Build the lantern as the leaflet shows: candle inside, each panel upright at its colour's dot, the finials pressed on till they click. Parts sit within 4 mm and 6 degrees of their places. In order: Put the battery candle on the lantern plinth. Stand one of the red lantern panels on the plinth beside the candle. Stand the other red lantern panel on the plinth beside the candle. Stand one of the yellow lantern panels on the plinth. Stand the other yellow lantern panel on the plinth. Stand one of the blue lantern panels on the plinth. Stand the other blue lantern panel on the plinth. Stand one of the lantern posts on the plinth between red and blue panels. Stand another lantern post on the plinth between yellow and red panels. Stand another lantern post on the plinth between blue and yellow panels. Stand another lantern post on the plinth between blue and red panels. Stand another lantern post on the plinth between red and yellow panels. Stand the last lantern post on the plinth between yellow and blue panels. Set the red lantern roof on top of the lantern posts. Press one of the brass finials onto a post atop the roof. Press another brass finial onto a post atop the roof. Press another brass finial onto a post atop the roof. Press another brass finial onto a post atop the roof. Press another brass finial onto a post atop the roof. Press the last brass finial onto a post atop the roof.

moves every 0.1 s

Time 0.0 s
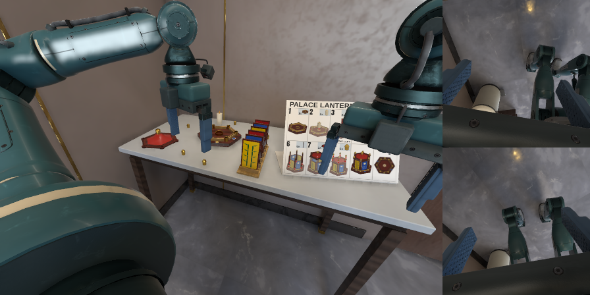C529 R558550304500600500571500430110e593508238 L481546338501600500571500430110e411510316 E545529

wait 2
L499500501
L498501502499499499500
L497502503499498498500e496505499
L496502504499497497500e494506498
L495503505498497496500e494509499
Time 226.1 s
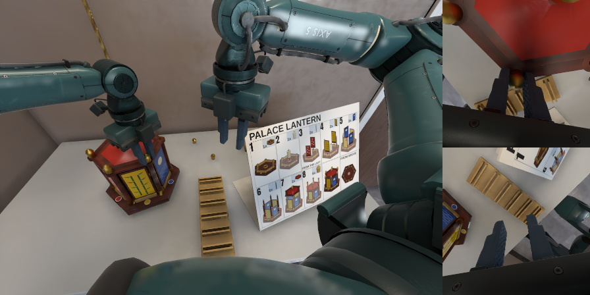C543 R505561318500600500587500450028e578520328 L449585330500600500549500587018e407518269 E472543

L500502500500500500516
hold
hold
hold
L500498500e502496500
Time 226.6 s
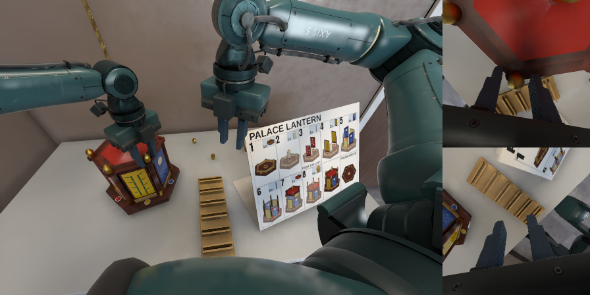C543 R505561318500600500587500450028e578520328 L449586330500600500549500587034e407518269 E472543

L500495500
L500490500
L500485500
L498478498
L494470495
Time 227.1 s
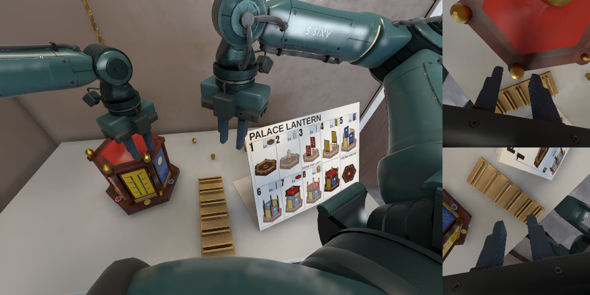C543 R505561318500600500587500450028e578520328 L449578329500600500549500587034e407514268 E472543

L487467490
L480469484e485482481
L478479482
L479492483
L485503488
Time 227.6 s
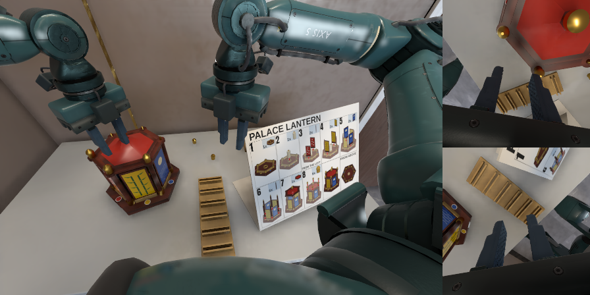C543 R505561318500600500587500450028e579520328 L439567321500600500549500587034e399508258 E472543

L491510494
L497511498
hold
L500501500
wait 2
B500502500
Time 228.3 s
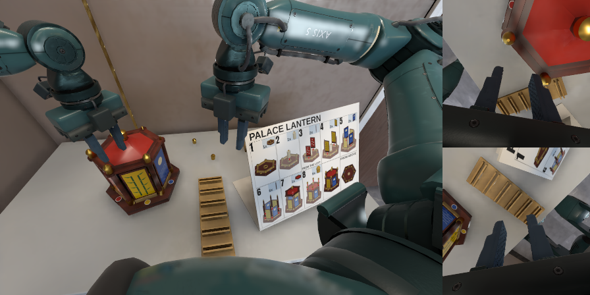C543 R505561318500600500587500450028e579520328 L437570320500600500549500587034e397510257 E472543

B499506499
B498511497
B497516495
B497522494
B496527493
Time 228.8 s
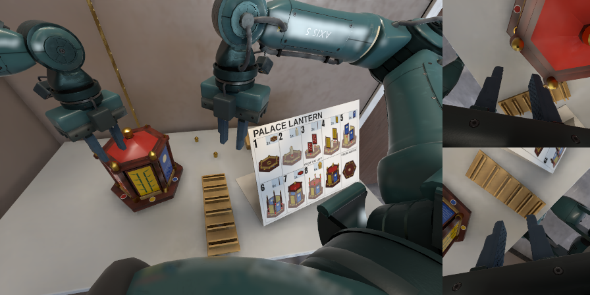C543 R505561318500600500587500450028e578520328 L437570320500600500549500587034e397509257 E472543

B496530492
B495533491
B495535490
B494536490
B494536491
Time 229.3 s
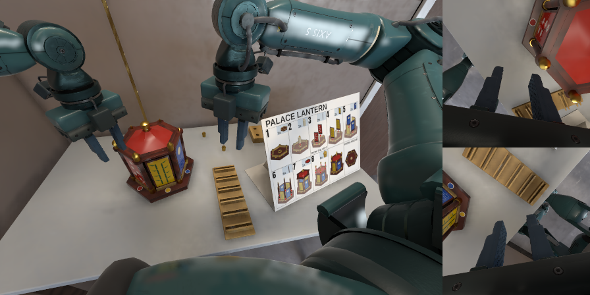C543 R505561318500600500587500450028e579520328 L437570320500600500549500587034e397510257 E472543

B495535491
B495533491
B495530491
B496527492
B497523494
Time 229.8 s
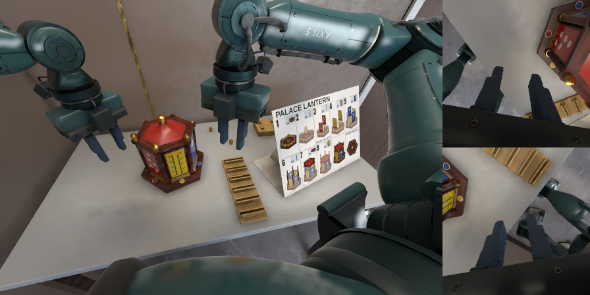C542 R505561318500600500587500450028e579520328 L437570320500600500549500587034e397510257 E472543

B497518496
B498512497
B499506498
hold
hold
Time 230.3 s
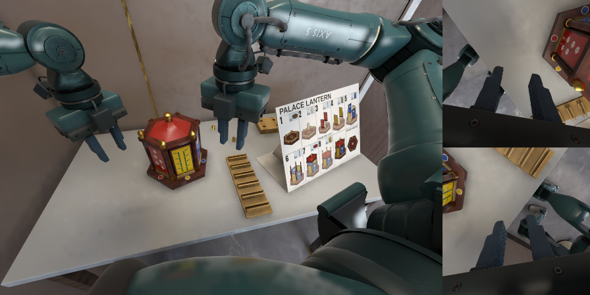C543 R505561318500600500587500450028e579520328 L437570320500600500549500587034e397510257 E472543

hold
hold
R500495501500500500514
R500490504
R501492514501501500500
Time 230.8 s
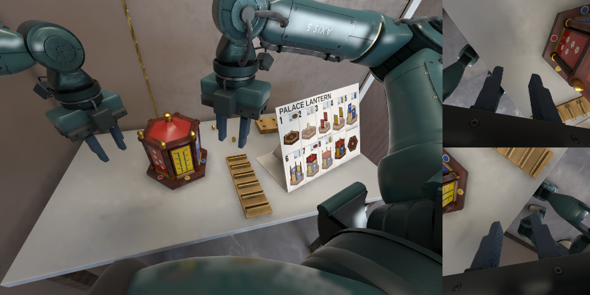C543 R505559319500600500587500450041e578519328 L437570320500600500549500587034e397510257 E472543

R503498525501502499500
R504510535502503498500
R504520541503505498500
R505525544504506497500
R505527545505506497500
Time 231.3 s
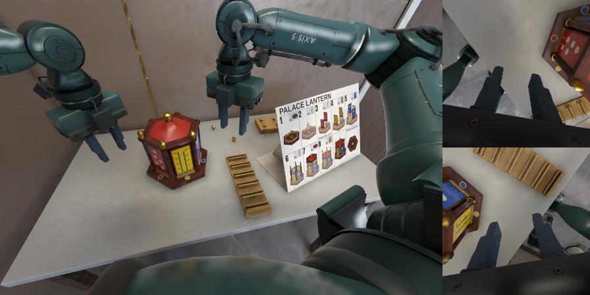C543 R507565337503600503583499444042e579524329 L437570320500600500549500587034e397509257 E472543

R505527546506507497500e496507503
R505527546506507496500
R505526546505507496500
R505527545505507496500
R504527545506508496500
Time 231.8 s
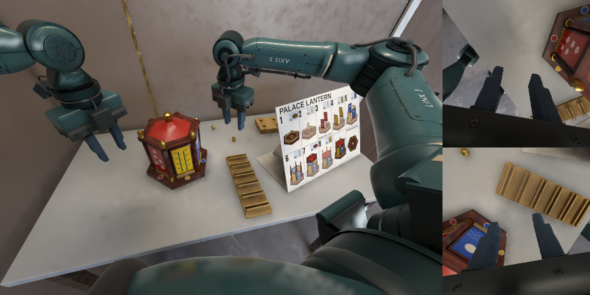C543 R509578359510599510576499435042e575528332 L437570320500600500549500587034e397509257 E472543

R505527545506508496500
R505527545505507496500
R505527545505507496500
R504527545505507496500
R504528544504506496500
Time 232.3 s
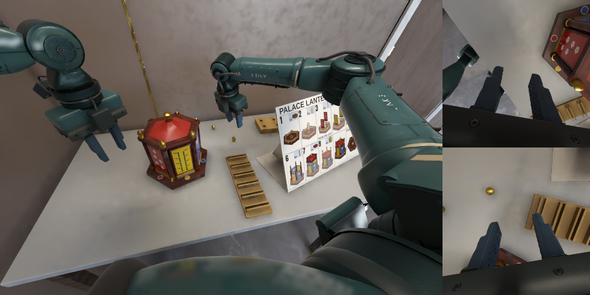C543 R512594386521596517564499424042e563534335 L437570320500600500549500587034e397509257 E472543

R504531541504506496500
R504535537504505497500
R503538528503504497500
R501538519
R499530510
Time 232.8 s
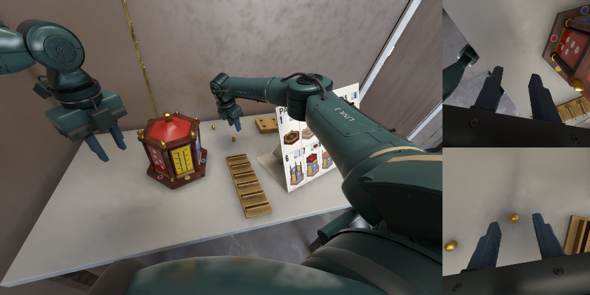C543 R514612403528594518558499418042e547545337 L437570320500600500549500587034e397509257 E472543

R499520504502500500500
R499510501
hold
hold
R500500500
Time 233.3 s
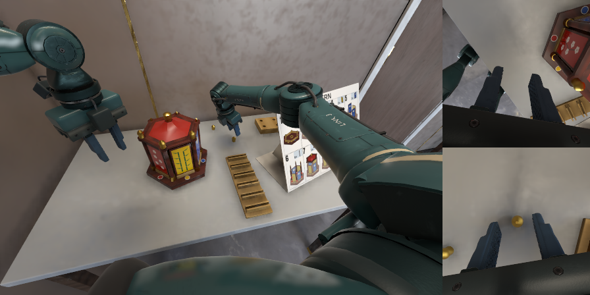C543 R514618404528594520558500418042e545548337 L437570320500600500549500587034e397509257 E472543

hold
hold
hold
R501500500
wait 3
R499507501
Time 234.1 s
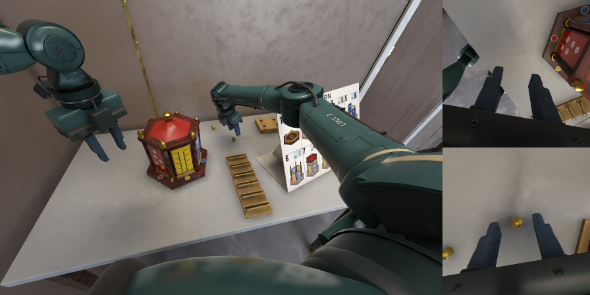C543 R514618404528594520558500418042e545548337 L437570320500600500549500587034e397509257 E472543

R499514501
R498520500
R499522501
R499518500
R500511500
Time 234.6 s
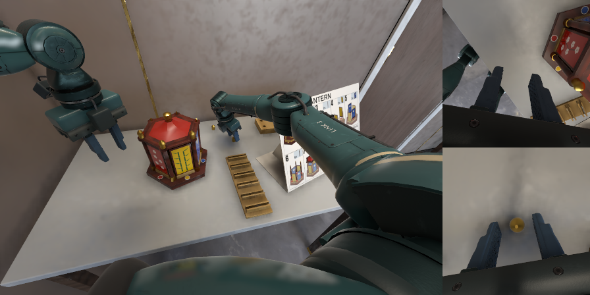C543 R514627404528594520557500418042e541553335 L437570320500600500549500587034e397509257 E472543

R500505500
R500504500
hold
hold
R500500500500500500460
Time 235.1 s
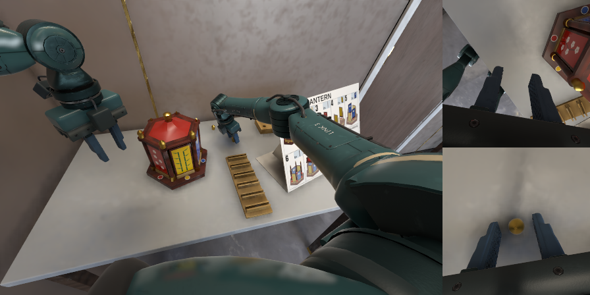C543 R514629404528594520558500418042e540555335 L437570320500600500549500587034e397509257 E472543

R500500500500500500460
R500500500500500500460
hold
hold
hold
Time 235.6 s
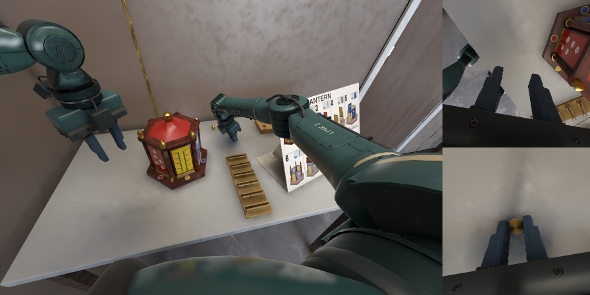C543 R514629404528594520558500418019e540555335 L437570320500600500549500587034e397509257 E472543

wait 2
R500496500
R500490500
R500478500
R500467500
R499456500
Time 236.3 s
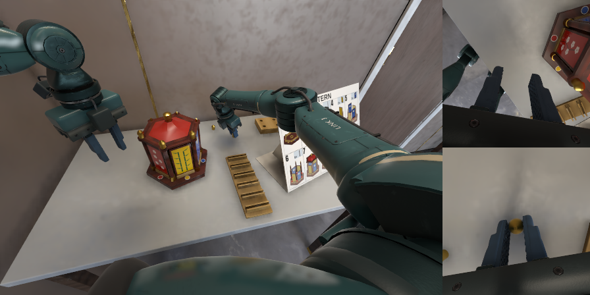C543 R514620404528594520558500418019e544549336 L437570320500600500549500587034e397509257 E472543

R497449498499499501500
R490448493499496500500
R483451488500493500500e506471501
R474456483500488500500
R469462479500485500500
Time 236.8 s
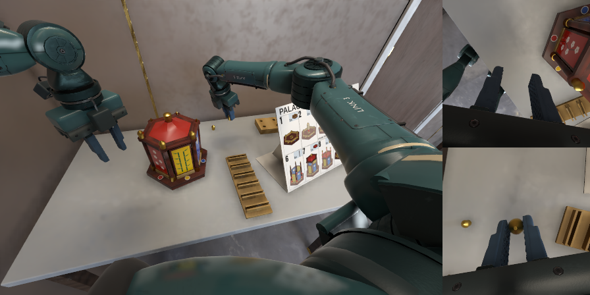C543 R507594400525594523566501425019e549535337 L437570320500600500549500587034e397510257 E472543

R464468476500483500500
R461471474499482500500
R460472473499482500500
R460474473500483500500
R464481475500487500500
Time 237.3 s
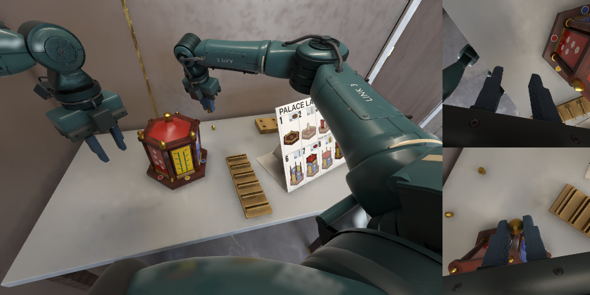C543 R486578385516594530587501451019e545527336 L437570320500600500549500587034e397510257 E472543

R469491478500491500500
R479502486500495500500
R490511493
R497510498
hold
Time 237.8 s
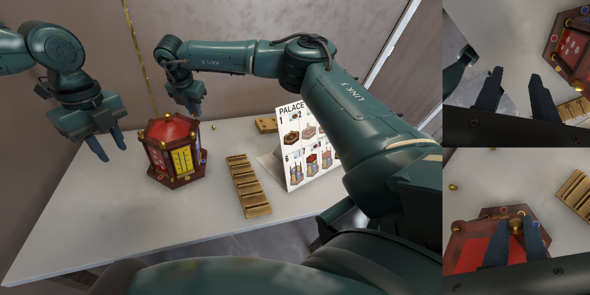C543 R477579378514594531591500458019e540526335 L437570320500600500549500587034e397510257 E472543

hold
R500503499500500499500
R500506499
R500507499499500499500
R500506500
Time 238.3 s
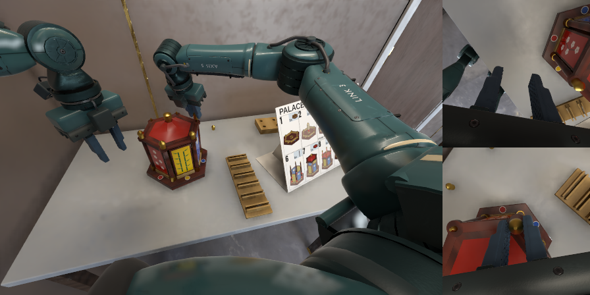C543 R476581378515594531591499458019e539527335 L437570320500600500549500587034e397510257 E472543

R500507500
R500508500
R500509500
R500509500
R500511500
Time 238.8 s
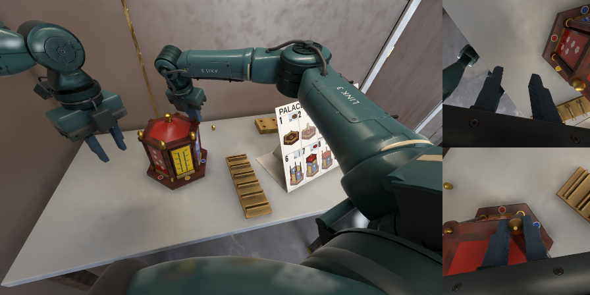C542 R476584378515594532591499458019e539529336 L437570320500600500549500587034e397510257 E472543

R500515500
R501515500
hold
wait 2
R501506500
R501503500
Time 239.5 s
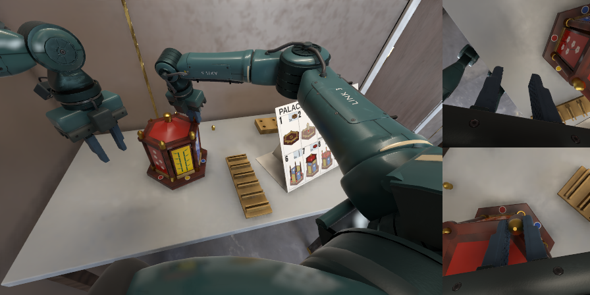C542 R476585378515594532591500458019e539529336 L437570320500600500549500587034e397510257 E472543

R501499501
R501497500
R501496500
hold
hold
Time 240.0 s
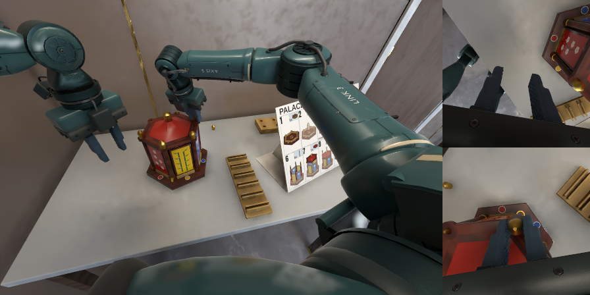C543 R476584378515594531591499459019e539529336 L437570320500600500549500587034e397510257 E472543

hold
R500502500
R500505500
hold
R501502499
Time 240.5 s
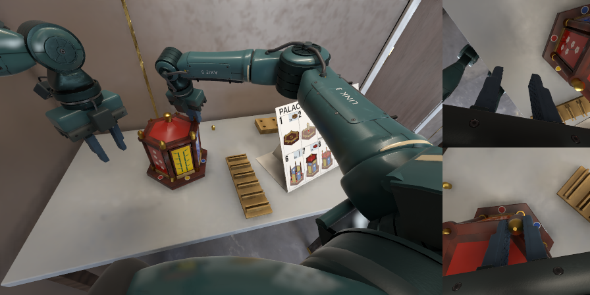C543 R476585378515594531591499458019e539529336 L437570320500600500549500587034e397510257 E472543

hold
hold
R500502500500500499516
hold
hold
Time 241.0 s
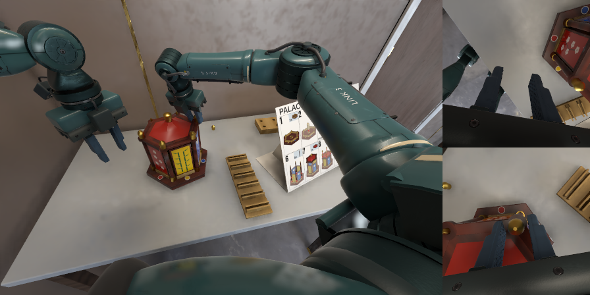C543 R476585378516594531591499458034e539529336 L437570320500600500549500587034e397510257 E472543

hold
L500499500
R500497500 L500495501
R500493500 L501489502
R500487500 L502479506
